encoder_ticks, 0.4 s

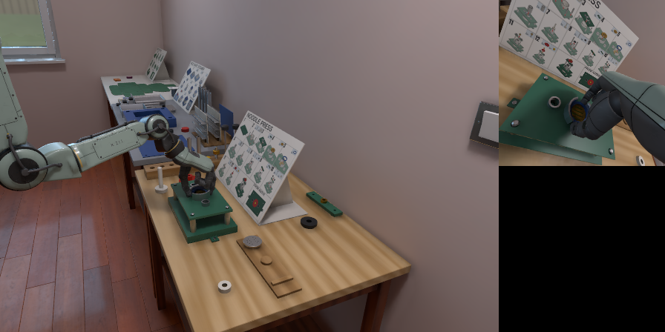R joints -8 -2 101 -19 -67 34, 567 24 859, 1 1 -100, 92 -39 1, 30, tips 19 23 149, 19 90 150, 8 54 76, -13 52 67. Torso joints 765. Base. Camera 80 -871 1397, 56 72 -40, 80 -60 3
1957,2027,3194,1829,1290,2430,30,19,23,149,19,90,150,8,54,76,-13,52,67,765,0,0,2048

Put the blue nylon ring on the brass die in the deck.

1957,2028,3204,1830,1281,2426,32,19,22,149,19,91,150,8,53,76,-13,52,67,765,0,0,2048
